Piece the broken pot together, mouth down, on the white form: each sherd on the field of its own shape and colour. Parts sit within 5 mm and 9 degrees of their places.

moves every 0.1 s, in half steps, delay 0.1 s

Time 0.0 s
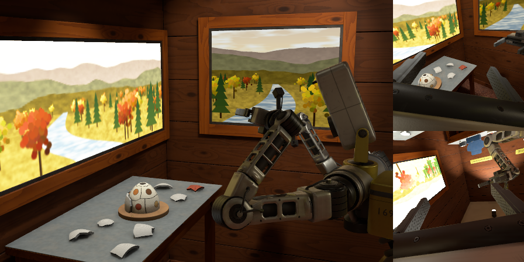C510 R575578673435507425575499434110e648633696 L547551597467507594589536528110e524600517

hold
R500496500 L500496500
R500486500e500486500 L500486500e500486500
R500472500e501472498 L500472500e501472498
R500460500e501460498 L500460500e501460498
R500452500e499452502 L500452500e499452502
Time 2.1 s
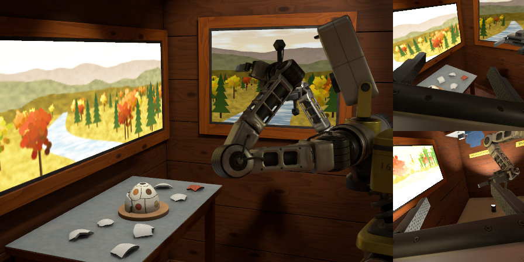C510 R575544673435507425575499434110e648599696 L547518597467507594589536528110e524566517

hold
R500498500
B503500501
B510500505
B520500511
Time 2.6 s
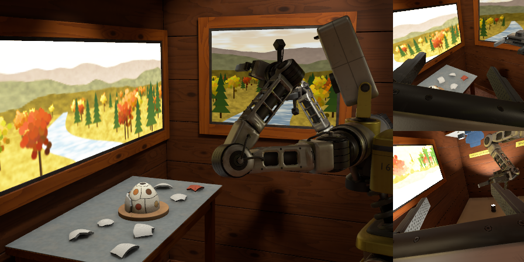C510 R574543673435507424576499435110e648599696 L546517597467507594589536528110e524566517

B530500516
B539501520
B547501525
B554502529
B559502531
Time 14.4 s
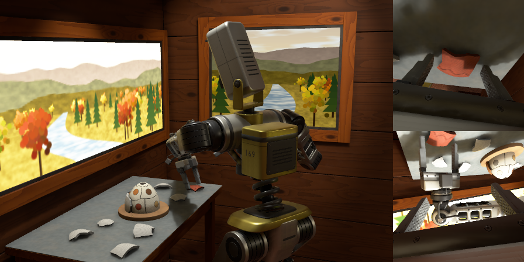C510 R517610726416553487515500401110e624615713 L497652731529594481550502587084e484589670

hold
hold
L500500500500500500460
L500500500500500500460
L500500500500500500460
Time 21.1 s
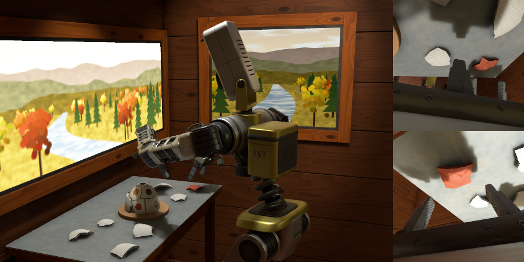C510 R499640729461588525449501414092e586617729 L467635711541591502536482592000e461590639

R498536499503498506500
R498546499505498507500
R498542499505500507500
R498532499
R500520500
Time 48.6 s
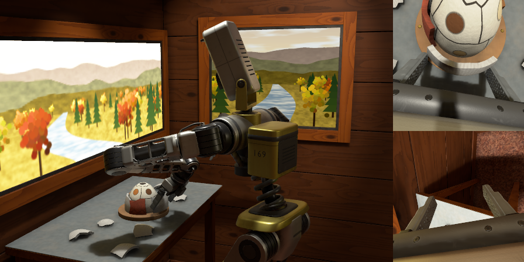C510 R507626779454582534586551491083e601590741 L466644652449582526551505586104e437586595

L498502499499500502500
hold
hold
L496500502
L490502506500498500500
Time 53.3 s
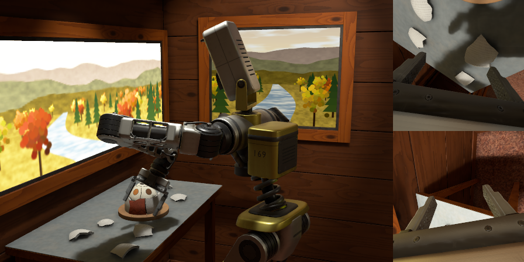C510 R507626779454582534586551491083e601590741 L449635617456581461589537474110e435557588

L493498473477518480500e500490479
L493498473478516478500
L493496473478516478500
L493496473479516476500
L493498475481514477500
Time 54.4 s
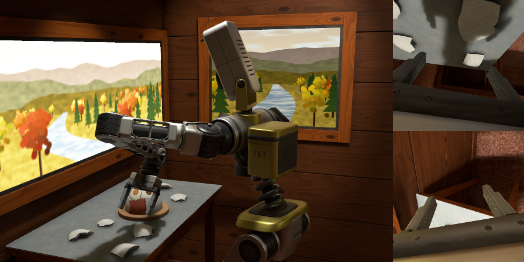C510 R507626779454582534586551491083e601590741 L446634607468579447586500449110e436556580

L496498479487512479500
L496498475484516472500
L496498475485516470500
L496498475487516470500
L496500475489516471500
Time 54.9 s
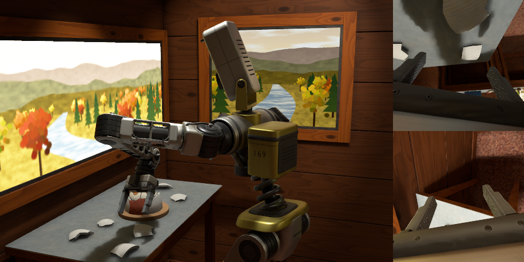C510 R507626779454582534586551491083e601590741 L445633602478578441577477441110e436556575

L498500476489514471500
L498500476492514470500
L498500476493516468500
L500502477495516469500
L501502478496514467500
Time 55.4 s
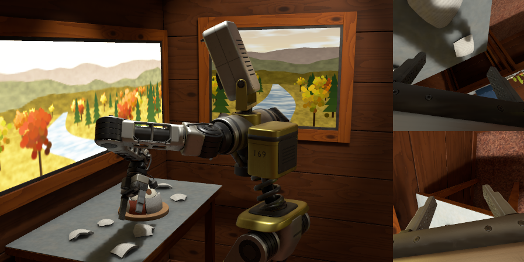C510 R507626779454582534586551491083e601590741 L445633595492577436557451434110e438557567

L500500477498514467500
L499502478500514468500e507500479
L500502479500514468500
L500502479502514469500
L500504479505514468500
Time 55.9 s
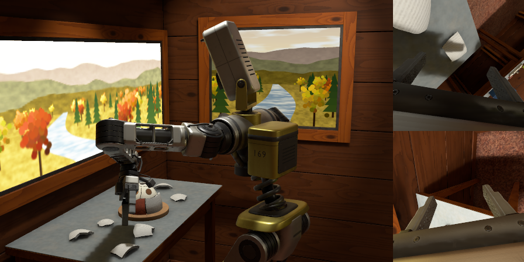C510 R507626779454582534586551491083e601590741 L445634589507576435530436429110e440558561

L501504482506514469500
L501504482507514467500
L501504482509514468500
L501504482511514469500e511520476
L503504483511514469500e511520476
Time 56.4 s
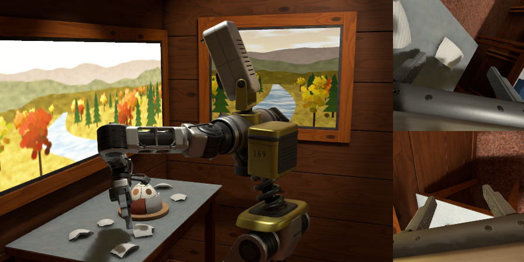C510 R507626779454582534586551491083e601590741 L445635583522575438500437423110e442560554

L503506483512514470500
L502506485514514471500
L502506485514512471500
L502506485516512472500
L502506485519514471500
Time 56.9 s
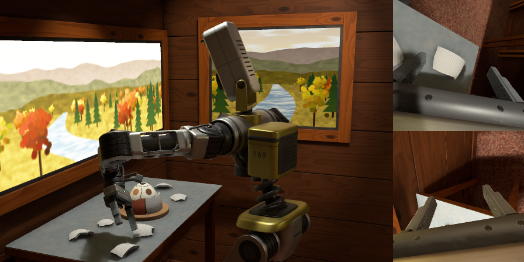C510 R507626779454582534586551491083e601590742 L445636579535575443475449418110e445564548

L501506487520514472500
L502506489521512475500
L502508489521512475500
L502508488523512476500
L502508489521510480500
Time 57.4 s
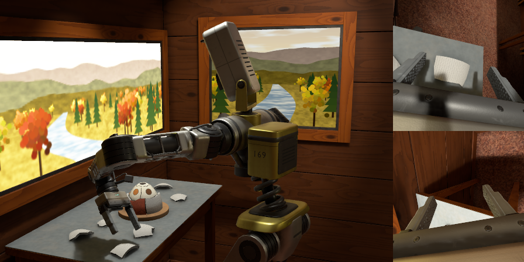C510 R507626779454582534586551491083e601590742 L446638575549574453453477415110e448566543

L501506491516510484500
L500504493511508488500
L500502496508504493500
L501500498505502496500
L500500500501500498500
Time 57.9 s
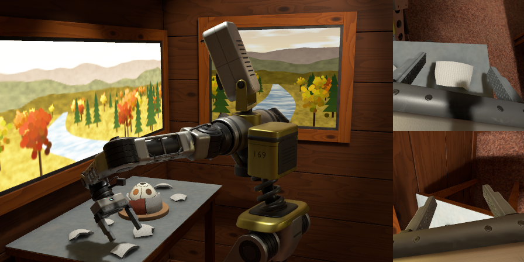C510 R507626779454582534586551491083e601590742 L446640573556572460444497417110e450568541

hold
hold
L500510500
L500522500
L500536500
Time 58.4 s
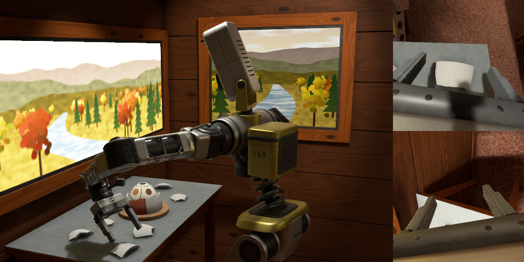C510 R507626779454582534586551491083e601590742 L446640573557572460444498417110e450568541

Re498500499 L498544499e489516515
L498540499
L500532500
L499520502
L500510500
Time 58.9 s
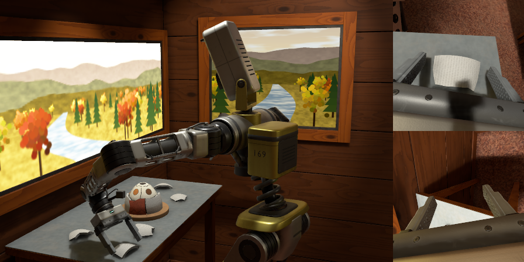C510 R507626779454582534586551491083e601590741 L446651573557572460444498417110e447571545

L500504500
hold
L500500500
L500500500500500500460
L500500500500500500460
L500500500500500500460
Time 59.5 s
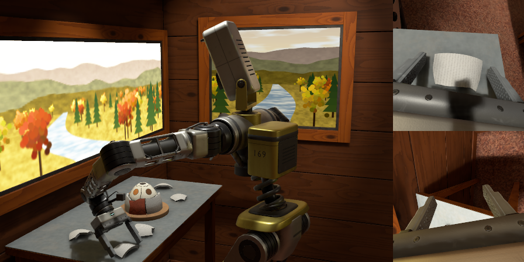C510 R507626779454582534586551491083e601590741 L446652573557572460444498417101e447571545

L500500500500500500490
L500500500500500500490
L500500500500500500490
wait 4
L500490500
L500480500
L500466507498498503500
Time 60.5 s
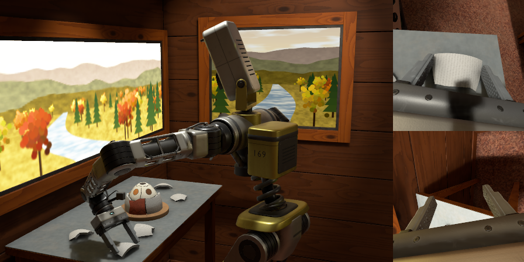C510 R507626779454582534586551491083e601590741 L446651573557572460444498417084e447571545

L504452516494496506500
L506440529492494509500
L510432543489492515500
L514432556485490522500
L517436567483488525500
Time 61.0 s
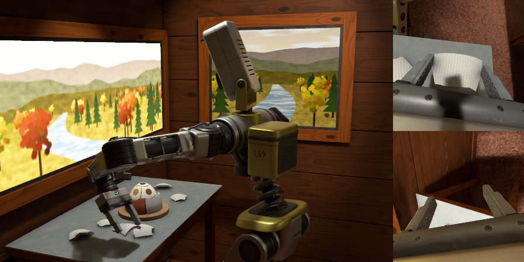C510 R507626779454582534586551491083e601590741 L448635581551575458450486415084e448568543

L518440573483486525500e472474544
L521444576485486526500e469468558
L523450580486486529500
L525456581486486529500
L525462581487484527500
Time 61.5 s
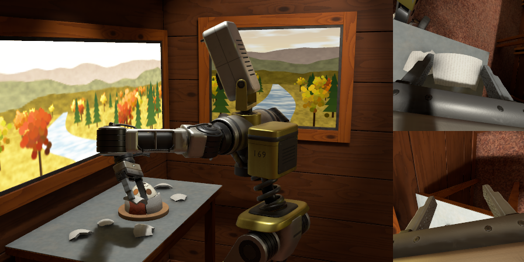C510 R507626779455582534586551491083e601590741 L453621600537580452465464413084e441561556

L526466584489484528500
L526472584490484529500e486462596
L526478584492484530500e495460601
L524484583492484530500
L524488583492484530500
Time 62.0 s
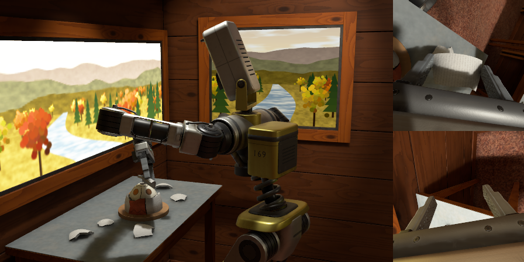C510 R507626779455582534586551491083e601590741 L461612625520582447493447415084e436551582

L523494580494484531500
L521500579495484532500
L520506578495484532500
L517512574496486530500e536486590
L515518571498486531500
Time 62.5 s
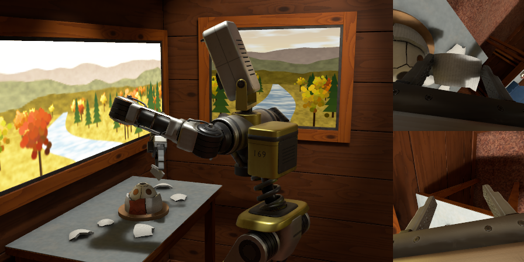C510 R507626779455582534586551491083e601590741 L467612647503582444522444420084e441546610

L514522568500484532500
L510528563501484531500
L505532560501486531500
L501538554501486531500
L499544550503486532500
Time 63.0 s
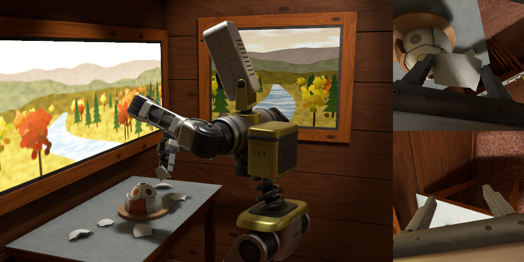C510 R507626779455582534586551491083e601590741 L469619665487581442549455426084e453548632

L493550544504488533500
L487554539504488533500
L484562532507486532500
L481566526507488532500
L478560518506490529500e520552521
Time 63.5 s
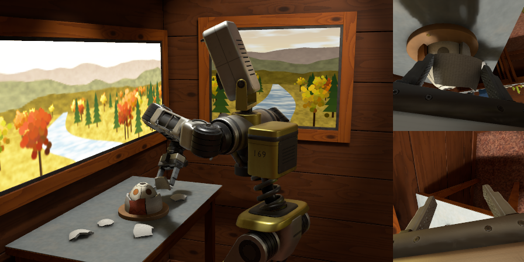C510 R507626779455582534586551491083e601590741 L467633675472577442568474432084e464557645

L479552513505490524500e515550513
L484540507504494516500e508538507
Re500500500 L491526504503496511500e502526501
L495512501
L497502501502500501500
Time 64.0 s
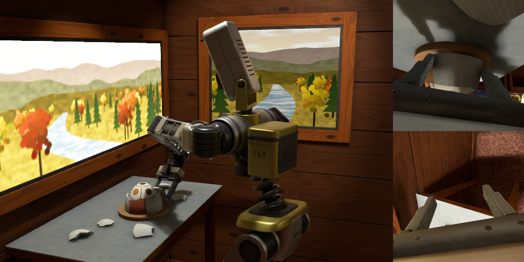C510 R507626779454582534586551491083e601590741 L462646679462573443577491437084e468569649

hold
hold
L498500496
L493502492
L489504487
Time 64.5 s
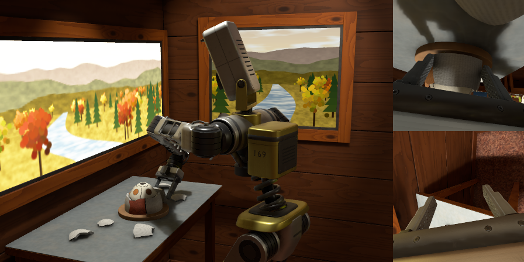C510 R507626779454582534586551491083e601590741 L461646678461573444577492437084e468569649

L487504483
L488504484
L491502488
L493502492
hold
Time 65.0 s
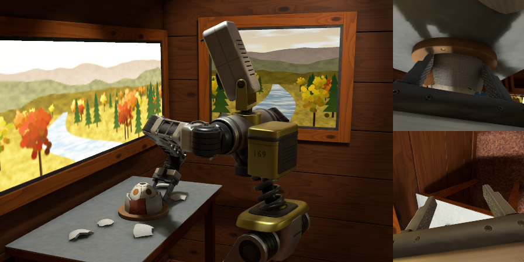C510 R507626779454582534586551491083e601590741 L458647674461573444577492437084e464568646

L498500499
L498500499498500499514
hold
L500500500500500500500
hold
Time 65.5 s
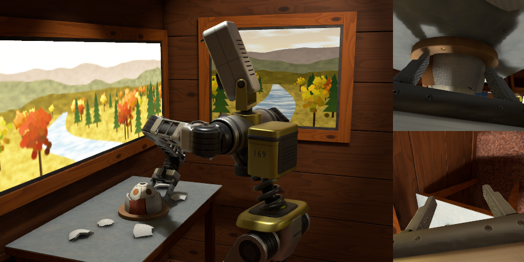C510 R507626779454582534586551491083e601590741 L458647674462573443577491437098e464568646

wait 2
L508498507
L514498512
L520496514
L521496512500500500460
L520496505500500500460
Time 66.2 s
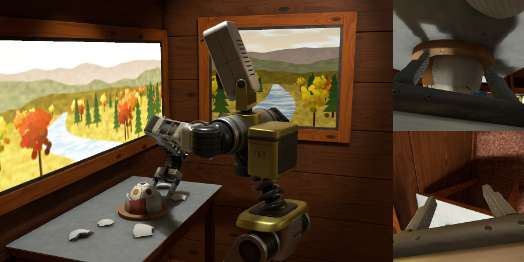C510 R507626779454582534586551491083e601590741 L461646676462573443577491437098e466569648

L522496499500500500460
L517496498
L512498500
L504498498500500500460
L499500495500500500467
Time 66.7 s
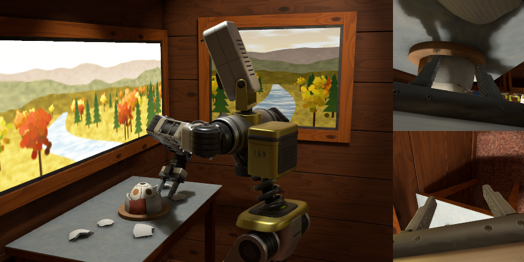C510 R507626779454582534586551491083e601590741 L465645677462573443577492437058e467568649

L495502493
L495502493
L492500493
L492500493
L494500494
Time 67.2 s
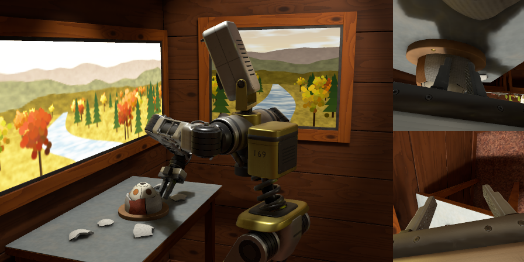C510 R507626779454582534586551491083e601590741 L465646675462573443577492437025e466568648

L498500496
L499500497
hold
hold
hold
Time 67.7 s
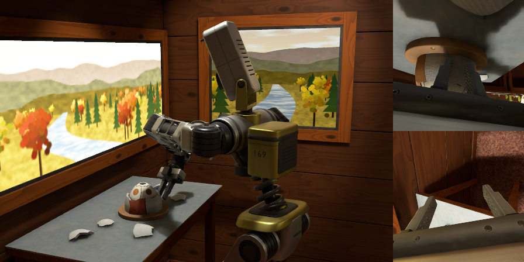C510 R507626779454582534586551491083e601590741 L464646674462573443577492437025e465567647

hold
L504496505
L509490512
L512486519504500500500
L515486522508498502540
L517488523514494503540
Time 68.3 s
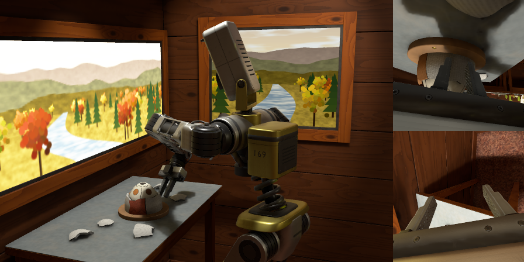C510 R507626779454582534586551491083e601590741 L465644676461574444577492437025e466567648

L517492523520492505540
L511496520527490506533
L509500517531490506500
L509502517532488505500
L507502516531488502500
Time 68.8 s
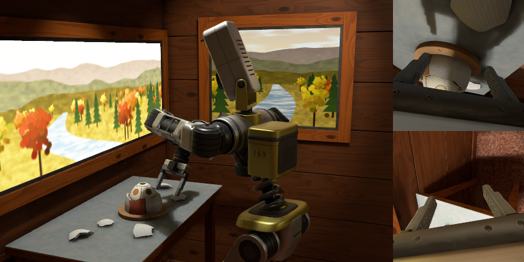C510 R507626779454582534586551491083e601590741 L469642682461582458582509443098e465562647

L507500516531488502500
L508500514531486502500
L510500515531486502500
L509500517531486499500
L509500517532486497500
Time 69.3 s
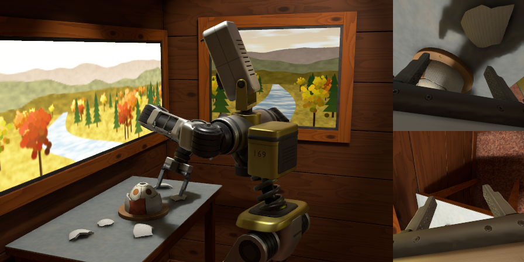C510 R507626779454582534586551491083e601590741 L471642686463591480588526459098e460557642

L509500517532486497500
L509500517530486496500
L509500517530486496500
L508498514531484495500
L508498514530484492500
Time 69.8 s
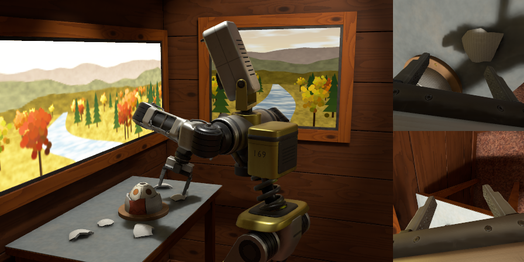C510 R507626779454582534586551491083e601590741 L474642691467594503593533481098e456555638

L509498517530486492500
L509498517528486491500
L510498515529486489500e487500483
L510498515529486489500
L510498515528486488500
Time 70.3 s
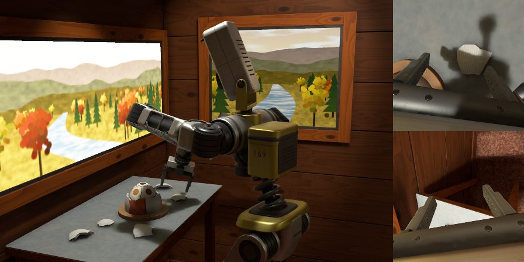C510 R507626779454582534586551491083e601590741 L476641695474593525596527503098e451555632

L509498517529486486500
L509498517527486485500
L510496515527488485500
L509496512524488486500
L507496511521490487500
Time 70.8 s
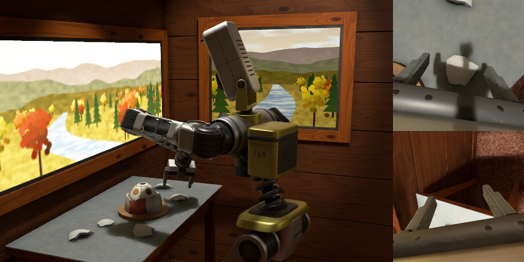C510 R507626779454582534586551491083e601590741 L479641699480587544597513520098e447560627

L505498507515494490500
L501500505507496495500
L501500503504498498500
Le500494500
hold
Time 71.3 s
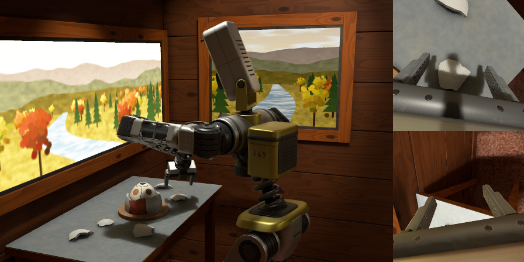C510 R507626779454582534586551491083e601590741 L480640702484582555596500528098e444565624

hold
L500510500
L500522500
L502538501
L502548501
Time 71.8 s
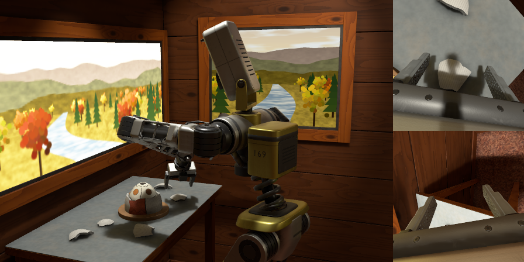C510 R507626779455582534586551491083e601590741 L480642701484582556596500528098e444566624

L500542500502498501500
L500532500
L501520498e502508504
L498510499e502500504
L497504501
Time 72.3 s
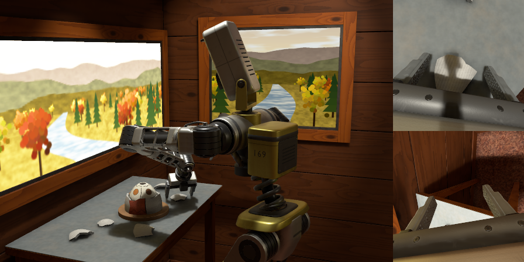C510 R507626779454582534586551491083e601590741 L481652701483581556596500528098e445573625

L500502500
hold
L500498500500500500460
L500500500500500500460
L500500500500500500460
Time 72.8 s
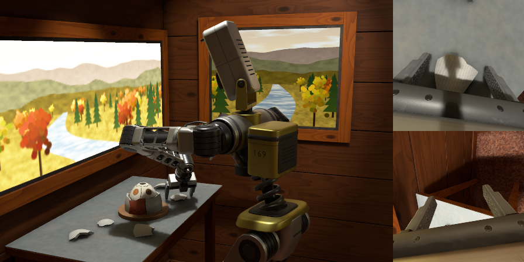C510 R507626779454582534586551491083e601590741 L480653702483581556596500528089e445573626

L500500500498500499490
L500500500498500499490
L500500500500500500490
hold
hold
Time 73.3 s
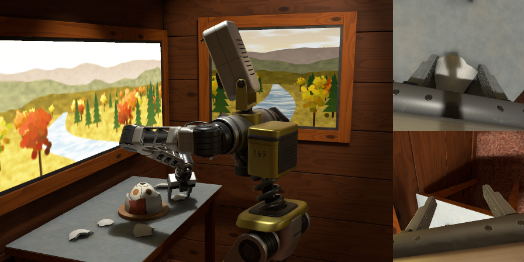C510 R507626779454582534586551491083e601590741 L480653702483582555596500528073e445573626

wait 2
L500492500
L500480500
L498464499500496500500
L494452494499492497500
Re500502500 L489440491501486491500e489458482
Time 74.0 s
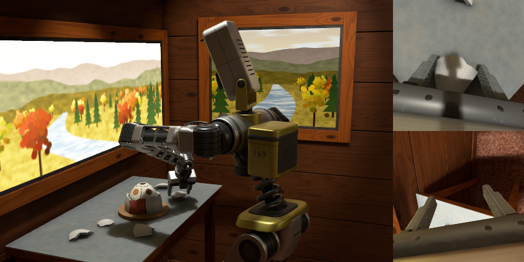C510 R507626779454582534586551491083e601590741 L480648701483581555596500530073e445571625

L481436489500480488500
L477436484499474486500
L472438480498470483500
L470442476499468481500
L468446475499470481500e490468462
